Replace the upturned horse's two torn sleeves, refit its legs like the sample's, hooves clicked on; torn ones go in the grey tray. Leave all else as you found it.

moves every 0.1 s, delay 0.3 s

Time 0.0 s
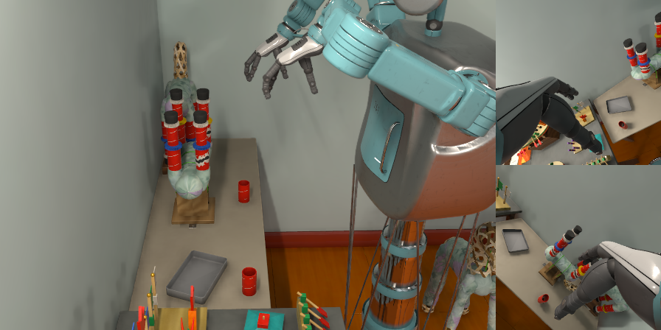C530 R515654653500600500401500485096t515488623i521606624m504606625e586552662 L526625554500600500599500515096t515512623i521394624m504394625e549575485

hold
B501496499
B502487496
B504475493
B505463489
B507453486
B508445484
B509440483
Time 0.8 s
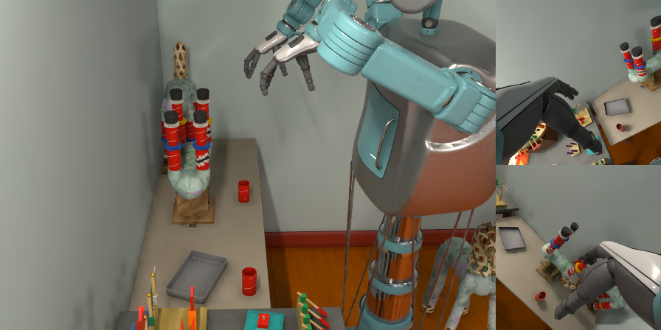C530 R514653661500600500401500486096t515488623i521606624m504606625e585552667 L524625562500600500599500514096t515512623i521394624m504394625e546575491

B509438483
B509439483
B508442483
B507448484
B506456487
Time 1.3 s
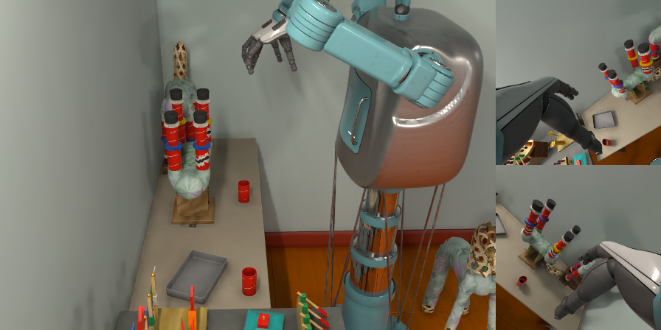C530 R512654699500600500400500493096t515488623i521606624m504606625e583552698 L515626599500600500600500507096t515512623i521394624m504394625e534575524

B505467490
B503478494
B502490497
hold
hold
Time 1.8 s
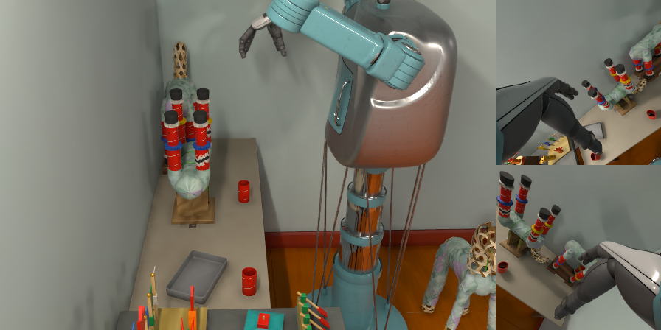C530 R512654728500600500400500498096t515488623i521606624m504606625e584552725 L511626629500600500600500502096t515512623i521394624m504394625e525575555

hold
hold
hold
hold
hold
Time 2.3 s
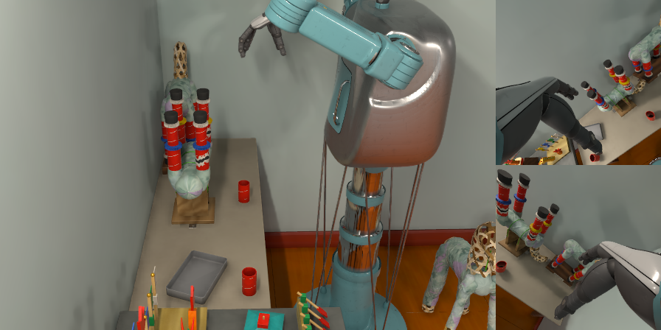C530 R512653728500600500400500498096t515488623i521606624m504606625e584552728 L510625629500600500600500502096t515512623i521394624m504394625e524575557

hold
R500503500 L500503500
R500510501e499509500 L500509501e498511500
R500517500e499517498 L499517500e497520501
R499523499e499523499 L499524500e496526501
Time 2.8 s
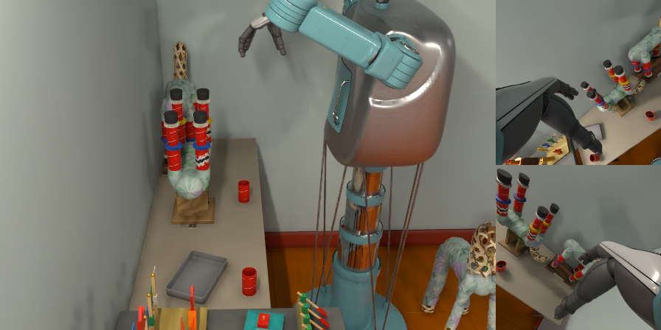C530 R512654729500600500400500498096t515488623i521606624m504606625e584552728 L510626629500600500600500502096t515512623i521394624m504394625e524575557

R499527500e499527505 L499527500e495527501
R500527500e499526505 L500527500e495526501
R500523500e499522501 L500523500e496523500
R500521500e499521500 L500521500e496522501
R500521500e499520500 L500521500e496522501
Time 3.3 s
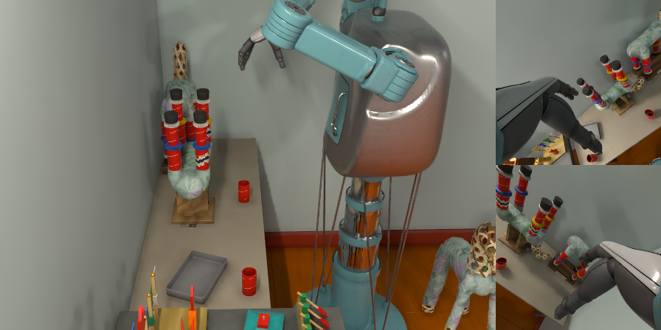C530 R512665729500600500400500498096t515488623i521606624m504606625e583562729 L510637629500600500600500502096t515512623i521394624m504394625e522586558

R500520500e499519498 L500520500e496521501
R500520500e499520498 L500520500e496521501
R500520500e500520498 L500520500e496521501
R500519500e500520497 L500519500e496521501
R500515500e502517493 L501514500e497520501
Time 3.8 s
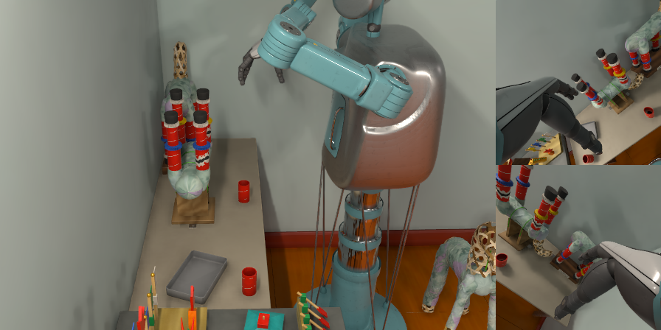C530 R512676729500600500400500498096t515488623i521606624m504606625e583573730 L510648629500600500600500502096t515512623i521394624m504394625e520598558

R501508500e501509493 L501508500
Re500501496 L501502500
hold
hold
hold
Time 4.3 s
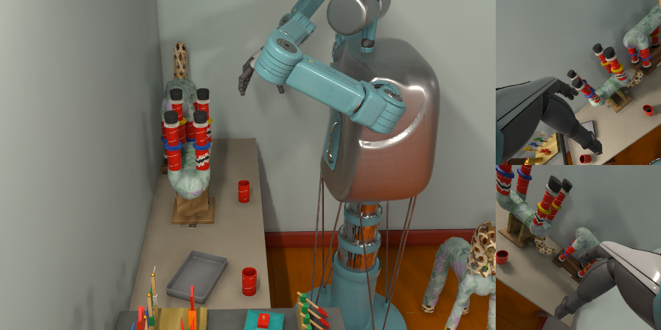C530 R512683729500600500400500498096t515488623i521606624m504606625e584582727 L510655629500600500600500502096t515512623i521394624m504394625e518608559

hold
L500501500
L502502502502499498500
L505505505505499495500e498504497
L508508509508498491500e498504496
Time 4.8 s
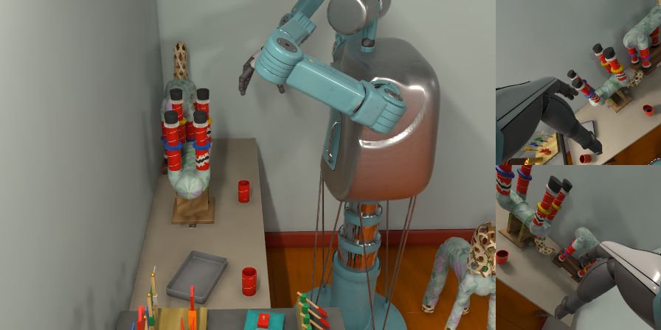C530 R512684729500600500400500498096t515488623i521606624m504606625e583582727 L510655629500600500600500502096t515512623i521394624m504394625e518607559

L511510512511496487500e497507497
L515511516514494484500e496509497
L520511520516492480500e495511496
L523510523519490475500e494515494
L526506525521487471500e494516492
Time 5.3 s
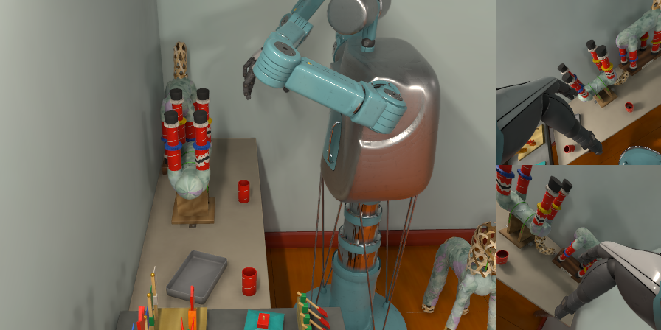C530 R512684729500600500400500498096t515488623i521606624m504606625e584582727 L515659634515598514599484506096t515512623i521394624m504394625e517610558

L527500527522484467500e494518492
L527493530522481462500e493522492
L524485531523478458500e494522490
L518477531522475453500e495523489
L509469529521472448500e495526489
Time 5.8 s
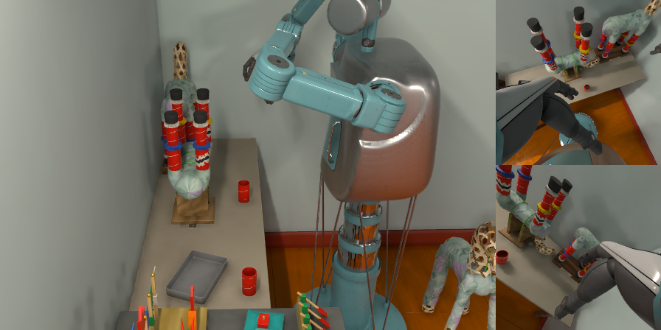C530 R512684729500600500400500498096t515488623i521606624m504606625e584582727 L530661649550568553575435512096t515512623i521394624m504394625e514617555

L497463526519470444500e496527490
L484461522518470440500e497529489
L469461517517469437500e498531489
L454466510516469433500e499532490
L440473503516470430500e501530489
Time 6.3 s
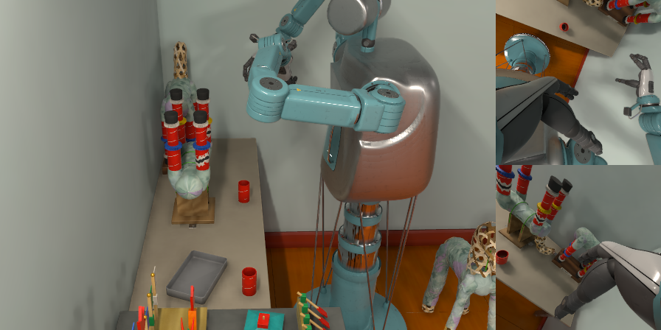C530 R512684729500600500400500498096t515488623i521606624m504606625e584582727 L534642666539492592490401496096t515512623i521394624m504394625e512629550

L432479495516471429500e502525490
L430480489516474428500
L433481483518477427500
L437485479520479427500
L441495475522480429500e501500496
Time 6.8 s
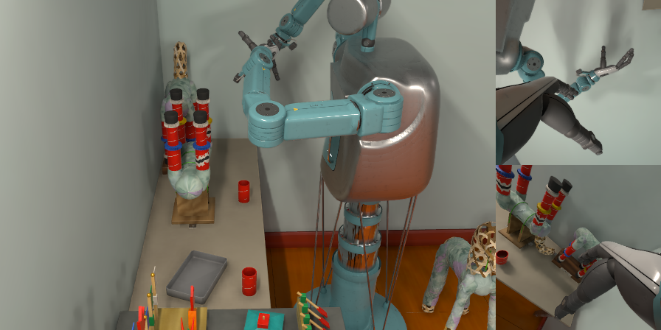C530 R512684729500600500400500498096t515488623i521606624m504606625e584582727 L502626668452469582419479445096t515512623i521394624m504394625e512644545

L446506472523480432500e501499496
L453515471523479436500e501498496
L462521470523479440500e501498497
L471526470522478444500e501498496
L479529470520477449500e501498496
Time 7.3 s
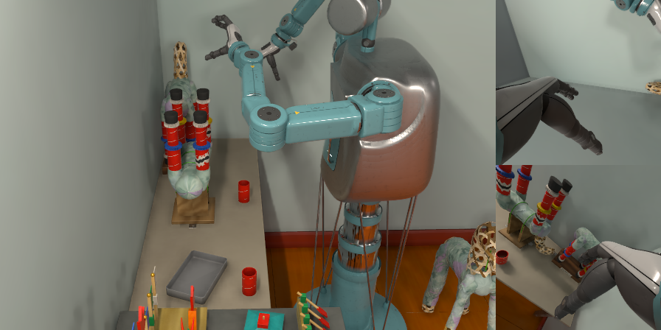C530 R512684729500600500400500498096t515488623i521606624m504606625e584582727 L470626654424534556489578439096t515512623i521394624m504394625e512645542

L486531472517477454500e500499499
L493530473515478458500e500498499
L499528475513479463500e501497496
L503524477510480469500e501496497
L505521481507482473500e500497500
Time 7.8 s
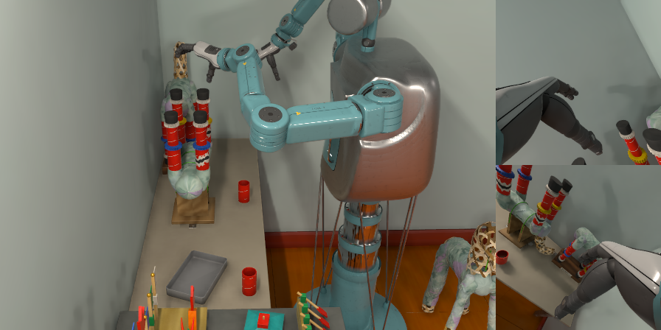C530 R512684729500600500400500498096t515488623i521606624m504606625e584582728 L459642639457573553579559484096t515512623i521394624m504394625e513644540

L506518484505485478500e500498500
L506515487504488482500e500499499
L506511489502490487500e500499499
L504507492501493491500e500499500
L502503496501496495500
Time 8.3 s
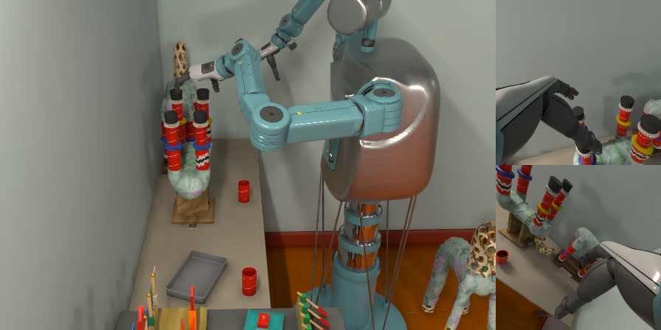C530 R512684729500600500400500498096t515488623i521606624m504606625e584582728 L462654628479581555597512519096t515512623i521394624m504394625e513643539

hold
L500501500
L500500500
hold
hold
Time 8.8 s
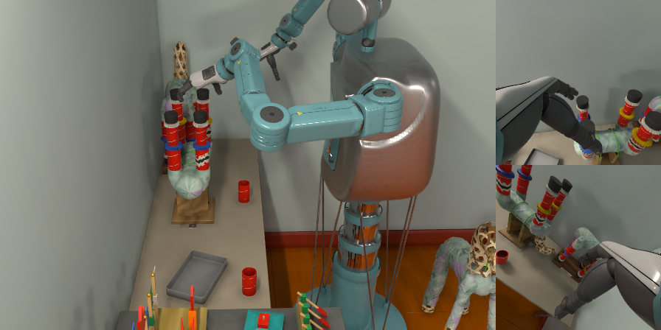C530 R512684729500600500400500498096t515488623i521606624m504606625e584582728 L463657625484582555596500528096t515512623i521394624m504394625e513643539

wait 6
R496498495499501500500t500502501i500498501m500498500 L500507500t500498501i500502501m500502500
R490495488498501500500t500507501i500493501m500492500 L500514500t500493501i500507501m500508500
R482491477496503501500t500511501i500489501m500488500e489497494 L500518499499501500500t500489501i500511501m500512500
R475487469494504501500t500512500i500487500m500488500e490499498 L500518499t500487500i500513500m500512500
R471485463491506501500t500509500i500493500m500494500e493509511 L500514500t500488500i500511500m500512500
R465483454488507501500t500510501i500495501m500496500e495522526 L501508501t500488500i500511500m500512500
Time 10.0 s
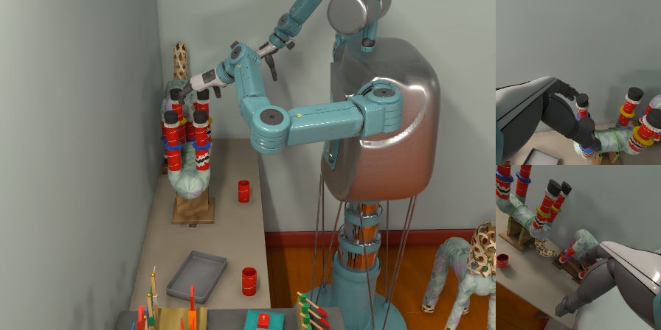C530 R509682725500600498400500499092t515493624i521600626m504601625e582581726 L463661625484582555596500528092t515507624i521400626m504399625e513645538

R463482449485508501500t500503500i500499500e491533536 Lt500494500i500503500m500502500
R466483455486509502500t500504500i500499500m500499500e485535533 Lt501482499i500511500m500505500
R467483460487510503500t501517499i500490500m500495500e477523518 L500500500t500497500i500503500
R468483460487509503500t500499500i500498500m500497500e470509502 Lt500489499i500508499m500507499
R468483459487508503500e467499491 Lt499505500i500498500m500502500
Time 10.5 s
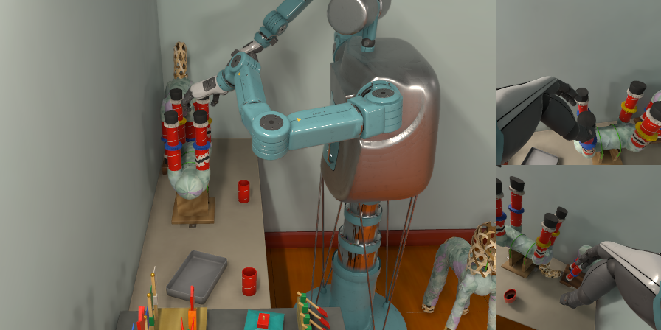C530 R493675704497598481401499511069t515506625i521589626m504591625e577588734 L464666625484582555596500528061t515490624i521415626m504414625e514648538

R467484459488508503500e466501490
R468485461489507503500e466506491
R471486463491506502500e468509493 Lt500503500
R478488471493504502500e474510495
R485492480496502501500e482510498
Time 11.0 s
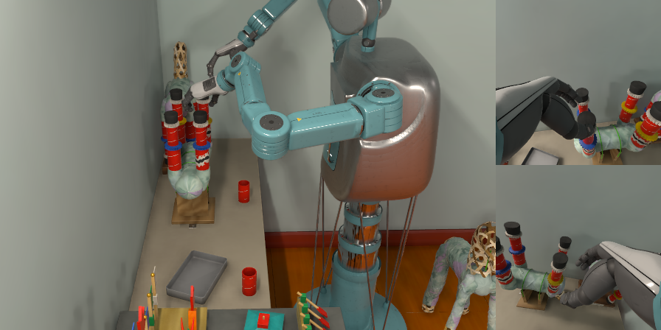C530 R476666682488592462404499527066t515507625i521587626m504588625e561593735 L464666625484582555596500528052t515486624i521419626m504419625e514648538

R491495489498501501500e490506499
R495498494
hold
hold
hold
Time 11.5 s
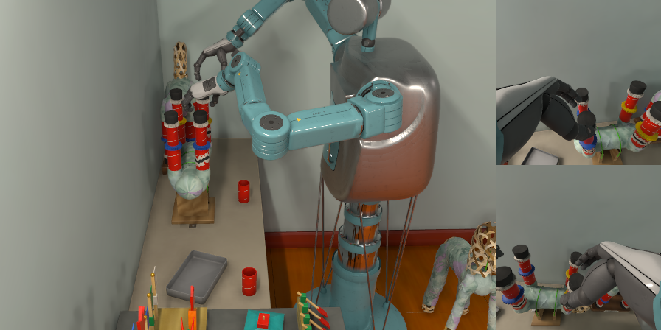C530 R467661670484588455405500533067t515506625i521587626m504588625e549597732 L464666625484582555596500528054t515488624i521419626m504419625e514648538

L498507503
L497513506
L498518506
L499519504t500497500i500503500m500503500
R500499500 L500515501t500494500i500505500m500505500
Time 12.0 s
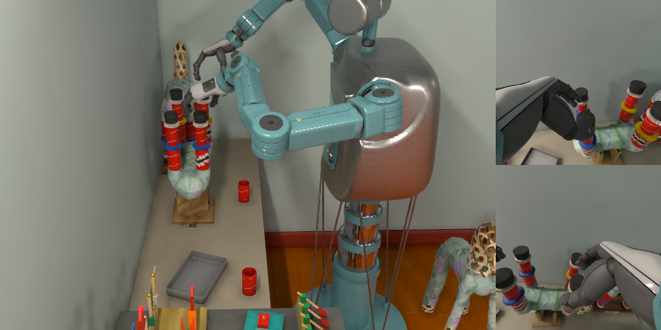C530 R467661670484588454405500533067t515506625i521587626m504588625e549597731 L463668626484582555596500527054t515488624i521419626m504419625e514648538

L500508500i500505500m500505500
L500504500t500496500i500505500m500505500
Lt500496500i500506500m500505500
L500500500i500506500m500505500
Lt500496500i500501500m500505500
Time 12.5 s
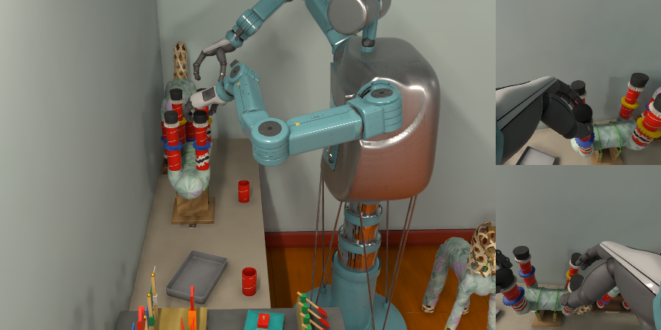C530 R467661670484588454405500532067t515506625i521587626m504588625e549597731 L463675627484582555596500527044t515483624i521423626m504424625e514653539

Lt500500501m500500499
Lt501486497i500511497m500504498
Lt502472492i499521494m500510497
Lt502472491i499521494
L500500500t503471490i499522494m500510497
L500497500t503471490m501511497
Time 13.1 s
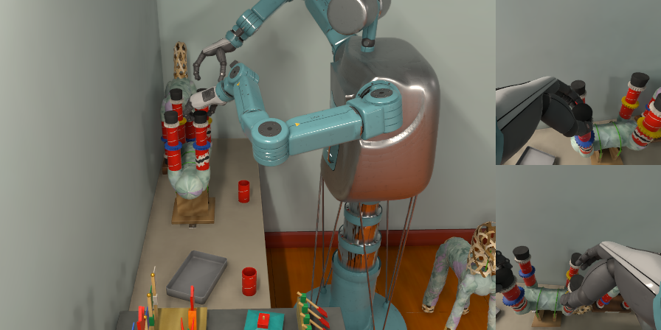C530 R467661670484588454405500532067t515506625i521587626m504588625e549597731 L463675627484582555596500527037t515479625i521427626m504427625e514653539

L500493500t503470490i499523494e499493500
L500491500t503469490i499523493
L500490500t503468489
L500487500t503467488i498523492m500511496
L500485501t503466488i498524492
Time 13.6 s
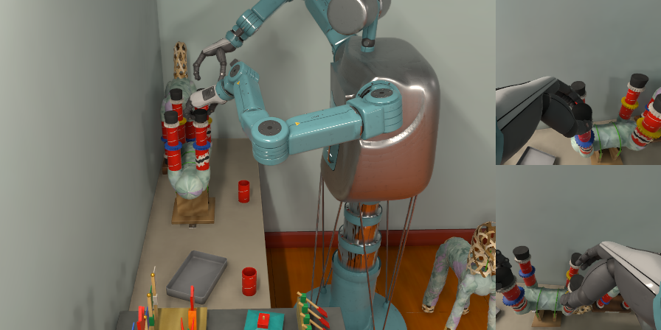C530 R467661670484588454405500532067t515506625i521587626m504588625e549597731 L463673627484582555596500527034t515478624i522429625m504429625e514652539

L500488501t503466487
L500493500t503465487i499525492
L499497500t503464486m501512496
Li500526491
L500500500t504463485
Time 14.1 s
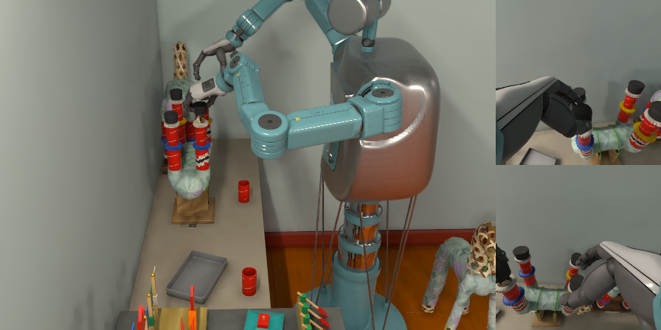C530 R467661670484588454405500532067t515506625i521587626m504588625e549597731 L463667628484582555596500527034t515478624i521429625m504429625e513648540

hold
hold
R500500502499501500500
R500498506500502501500
R500496511500503501500
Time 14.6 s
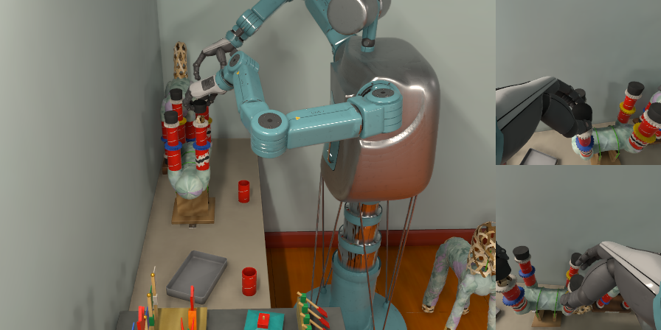C530 R467661670484588454405500532067t515506625i521587626m504588625e549597731 L463666628484582555596500527033t515477624i523429625m504429625e513648540

R500494516500504501500e510499505
R500492522500505502500e514499507
R501491527499507502500e518500510
R503490532499508502500e521502512
R505490535499509502500e524504514
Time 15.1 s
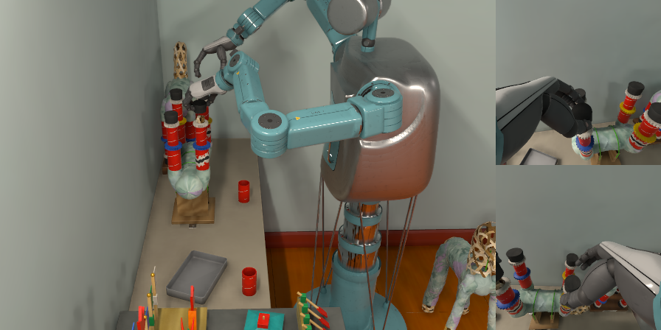C530 R467659674481587455407499536067t515506625i521587626m504588625e551597733 L463666627484582555596500527033t515477624i524429625m504429625e513648540

R507490537498510502500e526506514
R509491538496511502500e527508515
R510493538495511502500e528512516
R512496536495510502500e527516516 Li497527490
R513499532494509501500e526520516
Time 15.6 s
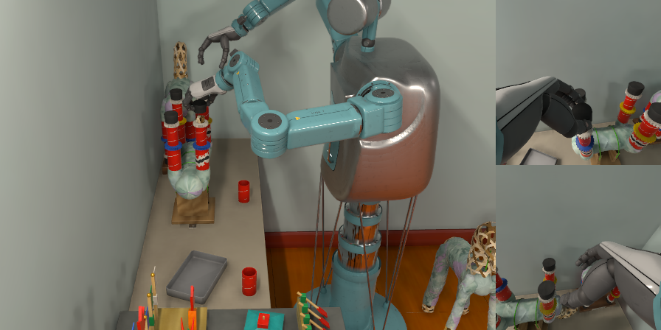C530 R468654691471585456413496550067t515506625i521587626m504588625e563599740 L463666627484582555596500527033t515477624i524429625m504429625e513648540

R513502527492508501500e524523515
R513506522491507500500e521526514
R512508515490506500500e516530513
R510510507490504499500e512533513
R508512498489501499500e507535511
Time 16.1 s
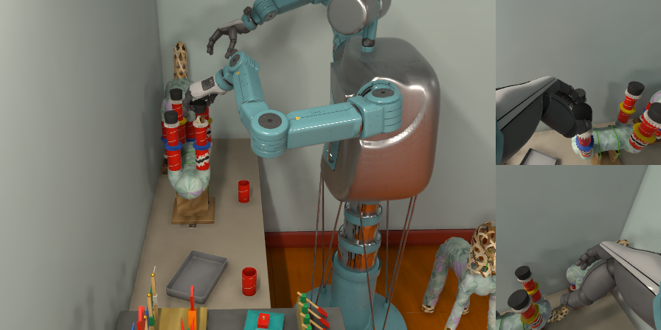C530 R474652709461579452424501565067t515506625i521587626m504588625e577608749 L463666627484582555596500527033t515477624i524429625m504429625e513648540

R506513490490499499500e502534509
R503512482490497499500e495534507 Lt505463485i496527490
R501510476492495499500e490534506
R500509471494493499500e485530504
R500506469497492499500e482524501
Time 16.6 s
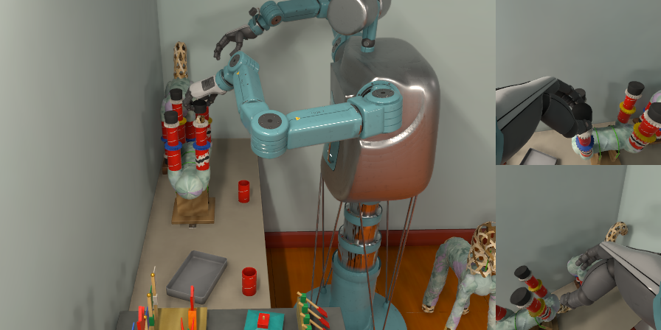C530 R479657711459569440427514567067t515506625i521587626m504588625e583626755 L463666627484582555596500527033t515477624i524429625m504429625e513648540

R500504469499491499500e479521499
R500502470502490499500e477516498 Le500500499
R499500473505490500500e476511497
R500499474508490501500e474504495
R500499477510491501500e475502494
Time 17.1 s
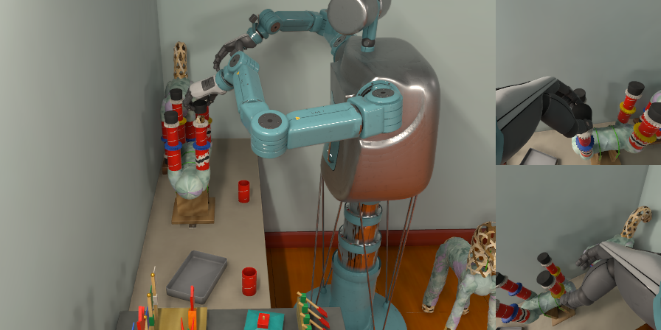C530 R479661695468563429420522556067t515506625i521587626m504588625e574640756 L463666627484582555596500528033t517478624i519429625m504430625e513648540

R500497481511492501500e478498495
R501496484511492501500e478496493 Lt501462485i501527491
R501496486511493501500e481494494
R501496488510494501500e483494494
R500496489510495502500e486491495
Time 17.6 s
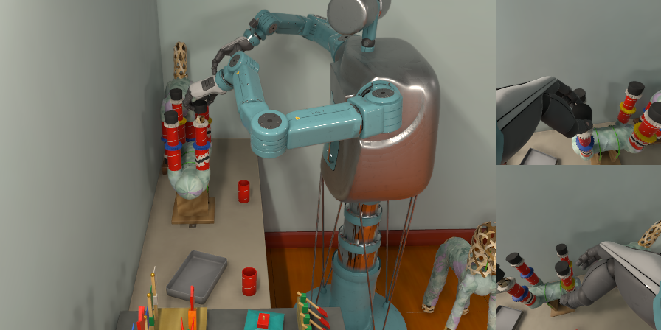C530 R480661683480573435411514544067t515506625i521587626m504588625e562643754 L463666627484582555596500528033t517478624i519429625m504430625e513648540

R501496491509495502500e488492495
R501496494508496501500e490494496
R500497496506497501500e493493497
R500498497504498501500
R500498498503499501500
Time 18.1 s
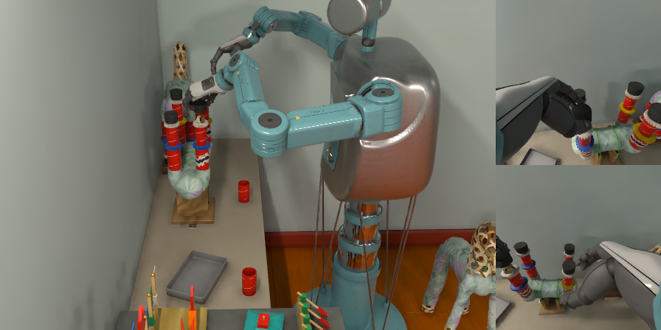C530 R481659677484584448407504536067t515506625i521587626m504588625e554639751 L463666627484582555596500527033t515477624i522429625m504429625e513648540

hold
R500500500501500500500
hold
hold
R498503493 L507497500
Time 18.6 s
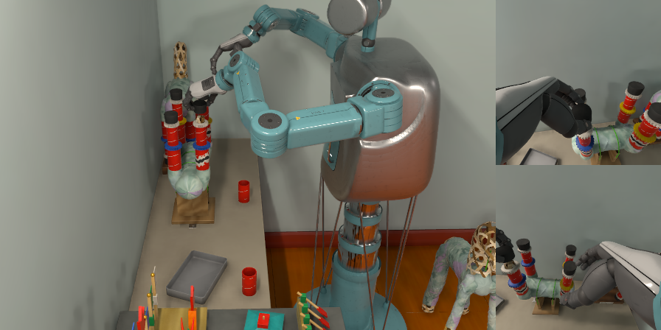C530 R481659676484587454405500533067t515506625i521587626m504588625e551637749 L463666627484582555596500527033t515477624i522429625m504429625e513648540

R495507484 L516494499t504469489i498522493m501510497
R490514471 L527495496t503476493i498517495m501507498
R486520461 L533501494t502480495i498514496m501506499e503500490
R484524454 L531518493t501483496i499512497m500505499e505508487
R484526453 L525535493t501485496i499511497m500504499e506518489
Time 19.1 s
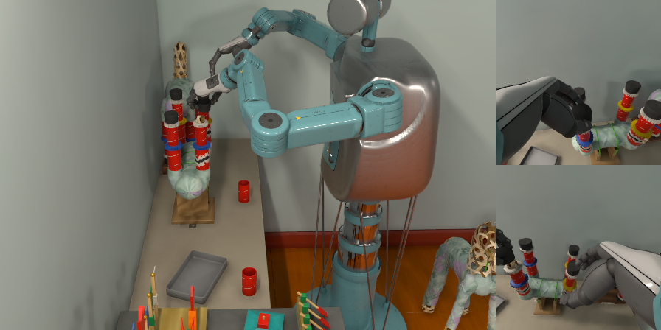C530 R479661672484588454405500533067t515506625i521587626m504588625e548637748 L467665627484582555596500528033t515478624i522429625m505429625e513648539

R483528454 L518549493t501487497i499510498m500503499e509529488
R482531457 L514555494t501488497i499509498e511533488
R482536461 L510557494t501489498i500508498e512532489
R483541466 L508557494e513531490
R485543470 L506557495t500490499i500507499m500502500e514530492
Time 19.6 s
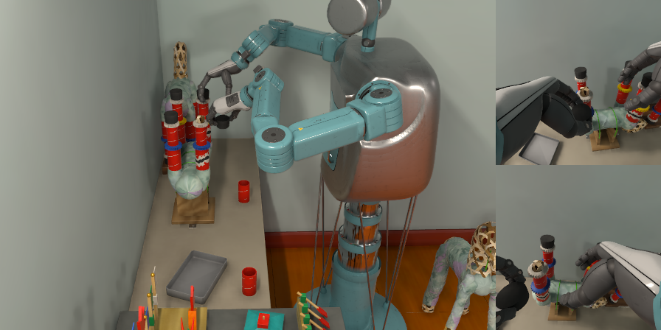C530 R471674648484588454405500532067t515506625i521587626m504588625e528642733 L481680624484582555596500528035t515479624i520429625m505429625e516655533

R488541473 L505557495e516529493
R492533479 L505558494e517528494
R496522486 L505558494t501490498e517527496
R498512493 L504558495e516526498
R499507496t500502500i500499500m500497500 L503558495501501500500e516525500
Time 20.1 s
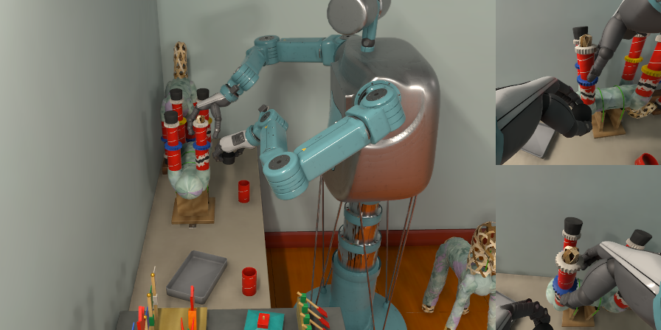C530 R463695631485588454405500532067t515506625i521587626m504588625e517652716 L484711621484582555596500527035t515479624i521429625m505428625e523671529

Rt500504500i500497500m500495500 L503557495t501491498e516524502
Rm500495500 L504557495500500500500e516523505
Rt500504500i500496500m500495500 L504557496e516523509
Rt500504500i500496500m500495500 L504557496e516523512
Rt500504500i500496500m500495500 L503556496e515522514
